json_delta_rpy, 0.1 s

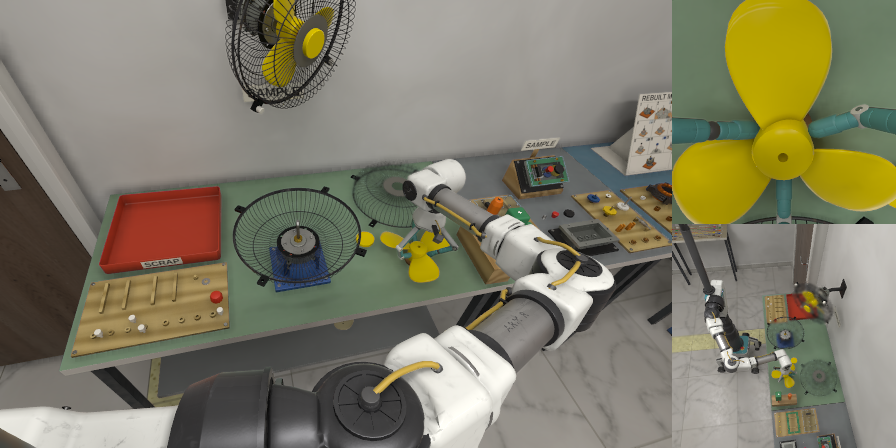R 575 -489 811, 0 0 -100, 53 85 0, 49, tips 0 -30 168, 27 16 168, -27 15 168. Base. Camera -39 -154 1601, 69 -10 -72, -9 -99 6

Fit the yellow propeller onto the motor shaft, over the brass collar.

{"arm": {"grip": 0.18, "thumb": {"thumb_x": 0.0, "thumb_y": 4.8, "thumb_z": -1.7}, "index": {"index_x": -5.3, "index_y": -2.9, "index_z": -2.6}, "middle": {"middle_x": 6.3, "middle_y": -2.8, "middle_z": -2.6}}}
